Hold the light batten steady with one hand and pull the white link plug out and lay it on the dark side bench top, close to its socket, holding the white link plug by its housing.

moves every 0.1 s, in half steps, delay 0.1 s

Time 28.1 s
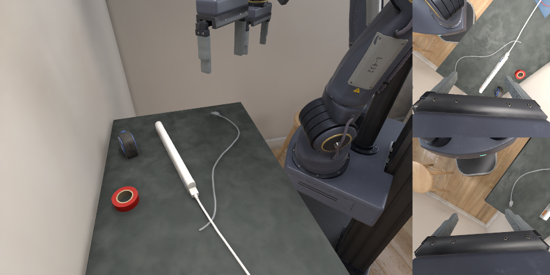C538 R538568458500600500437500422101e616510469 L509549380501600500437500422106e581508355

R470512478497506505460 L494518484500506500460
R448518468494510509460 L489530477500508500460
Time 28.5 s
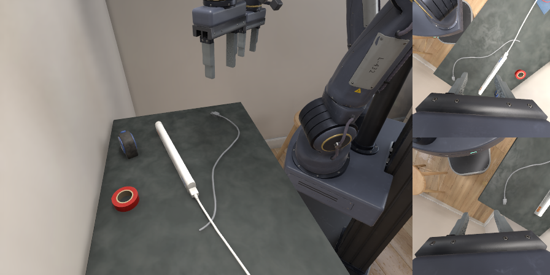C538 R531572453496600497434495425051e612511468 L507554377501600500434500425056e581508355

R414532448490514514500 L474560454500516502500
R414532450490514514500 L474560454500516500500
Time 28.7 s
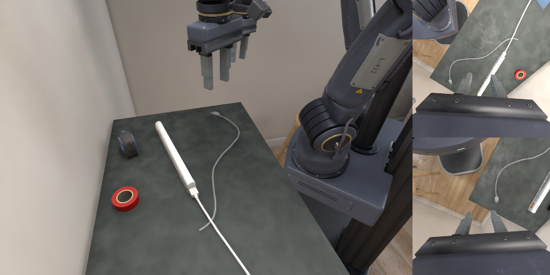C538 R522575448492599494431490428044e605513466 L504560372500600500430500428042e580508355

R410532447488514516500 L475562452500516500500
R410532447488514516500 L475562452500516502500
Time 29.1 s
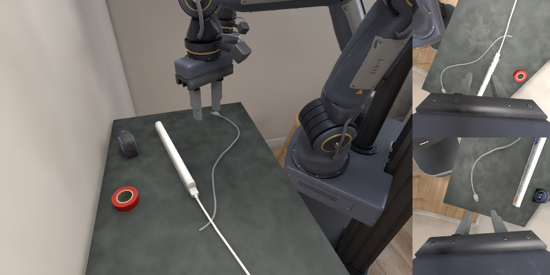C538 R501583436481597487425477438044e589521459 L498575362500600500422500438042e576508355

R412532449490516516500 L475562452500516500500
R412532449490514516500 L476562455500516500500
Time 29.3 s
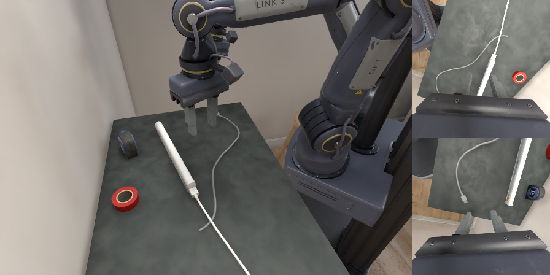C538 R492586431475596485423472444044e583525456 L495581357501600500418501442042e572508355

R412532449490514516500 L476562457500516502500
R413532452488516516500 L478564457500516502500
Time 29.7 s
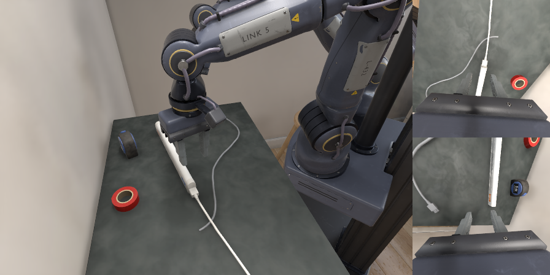C538 R474594420465592481420460455044e571537449 L490595348500600501412501452042e563509354

R448534470490514514500 L495540488498512501500
R467526482493510513500 L500528494498508500500
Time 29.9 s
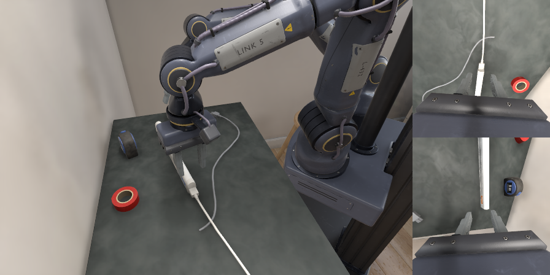C538 R469597418460590480420456459044e569540448 L489599347500600500411500455042e562509354

R485512492496506507500 L500512498
hold
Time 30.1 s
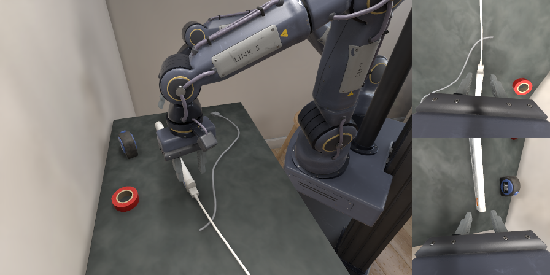C538 R466600416457588480420452463044e568543446 L489601346501600500409500458042e560510354

R502498500500500502500
hold
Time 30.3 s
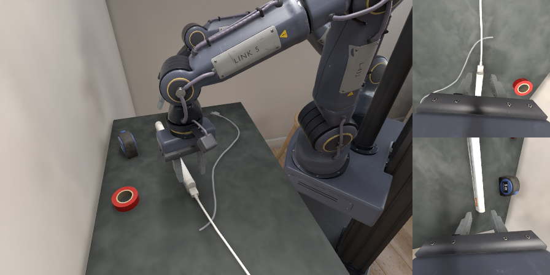C538 R466600416456588480420452463044e567543446 L489602346500600500409500458042e560510354

hold
hold
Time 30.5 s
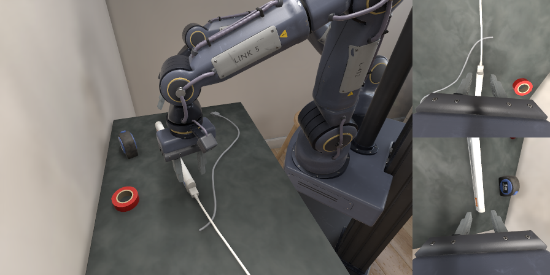C538 R466600416456587479421451463044e568542446 L489602346500600500409500458042e560510354

hold
L504498501
R504498501 L506496501
hold
R504496501
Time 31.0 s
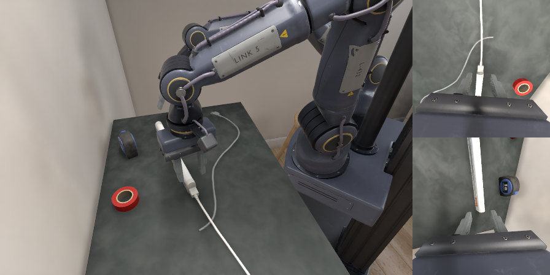C538 R466600416456587479421451463044e568542447 L489601346500600500409500458042e560510354

hold
hold
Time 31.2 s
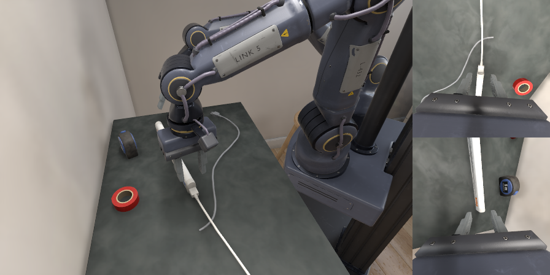C538 R466600416456587479421451463044e568542447 L489601346500600500409500458042e560510354

R500506498 L502504499
R495516497 L502512500
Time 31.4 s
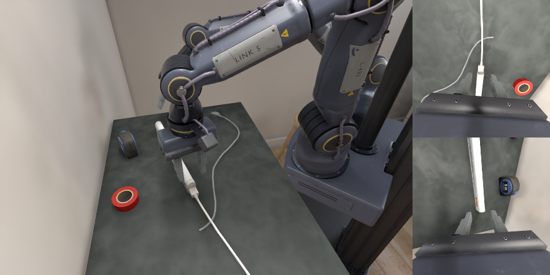C538 R466600416456587479421451463044e568542446 L489601346500600500409500458042e560510354

R487530495500500498500 L502526500501500502500
R480540491501500496500 L502536500
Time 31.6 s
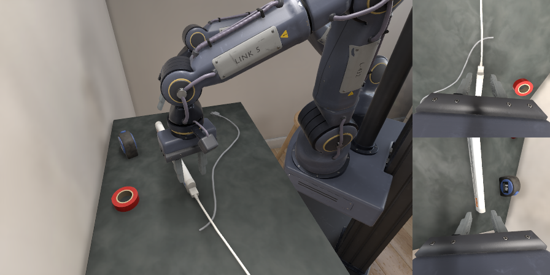C538 R465601416456587479421451463044e567543446 L489602346500600500409500458042e560510354

R480544489 L502542500
R482540491 L502540500
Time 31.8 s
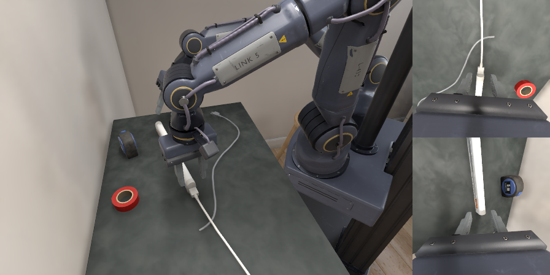C538 R462607414458588480420453463044e563551444 L489607346499600500409500458042e557510354

R485532494 L504536501
R487530495 L504534501
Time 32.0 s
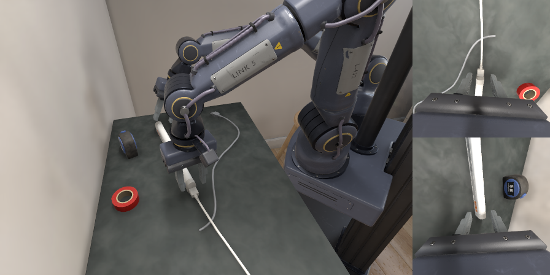C538 R460611414458588480420453463044e561555443 L489612346499600500409500458042e555511353

R493520496 L502528500
R497512497502500500474 L502524500
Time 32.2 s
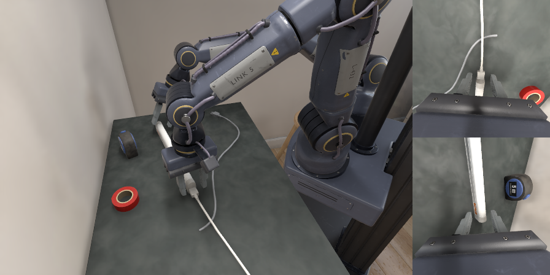C538 R459614413458588480420453463044e560558443 L489615346500600500409500458042e553512353

L502516500
R502500499 L502508500
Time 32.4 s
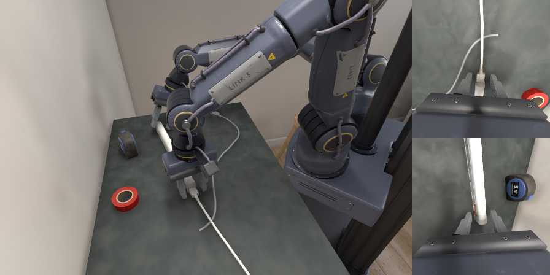C538 R458615413458588480420453463044e560558442 L489617346500600500409500458042e552512353

L502502500
hold
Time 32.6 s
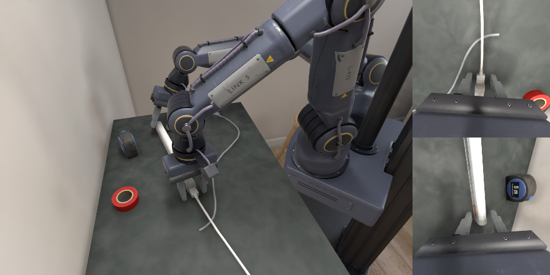C538 R458615413458589481420454462032e560559442 L489619346499600500409500458042e552512353

R502498500
L502498500500502500460
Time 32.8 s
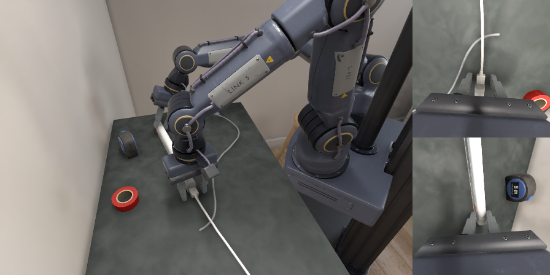C538 R458614413458589481420453462022e560559442 L489619346499600500409500458042e551512353

L502498500500502500460
R502500500500502502494 L502498500500500500460
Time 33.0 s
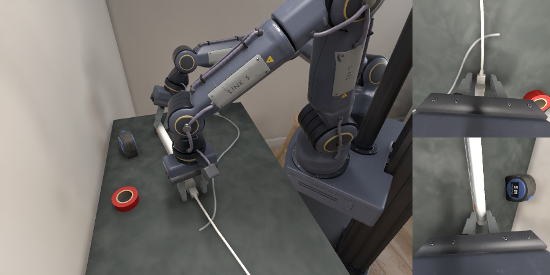C538 R458614413458589481420454462022e560559442 L489619346499600500409500458042e551512353

hold
L502498500500500500469
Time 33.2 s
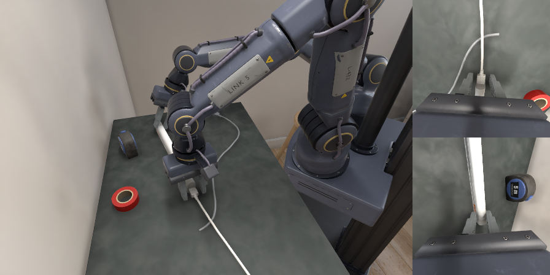C538 R458614413458588481420453462022e560559442 L489619346500600500409500458031e551512353

R502502500498500500500
hold
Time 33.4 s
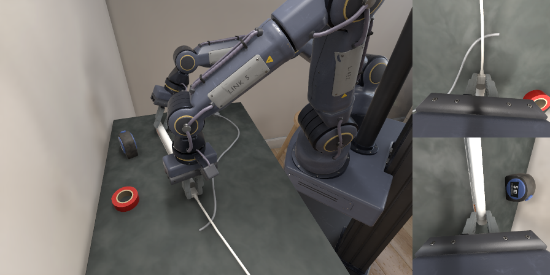C538 R458614413457588481420453463022e560558442 L489619346500600500409500458018e551512353

hold
hold
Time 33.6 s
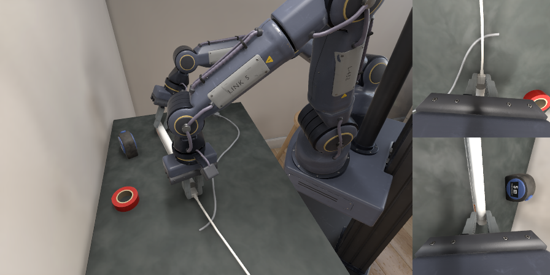C538 R458614413457588480420453463022e560558442 L489619346500600500409500458018e551512353

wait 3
R502506500 L504498499
R502510500 L505498495
L507498489
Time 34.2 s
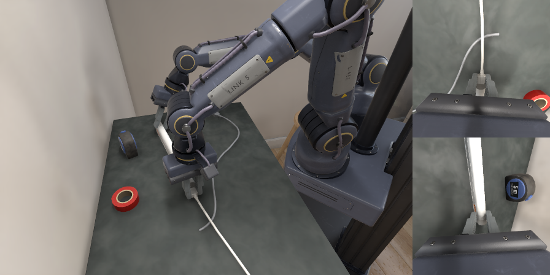C538 R458614413457588480420453463022e560558442 L489619346500600500409500458018e551512353

L508498484
L512498476
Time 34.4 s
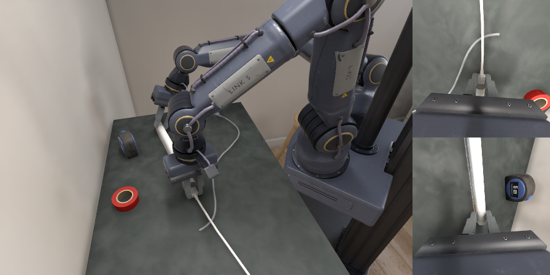C538 R458614413457588480420453463022e560558442 L489619346499600501409500459018e551512353

L516500471
L516500469
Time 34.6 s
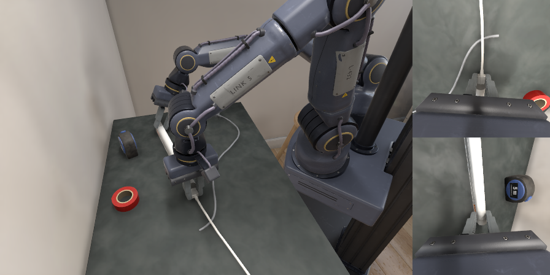C538 R459614412457588479420453463022e560558442 L490619345499600502409500459018e552512353

L510502478
L504502483
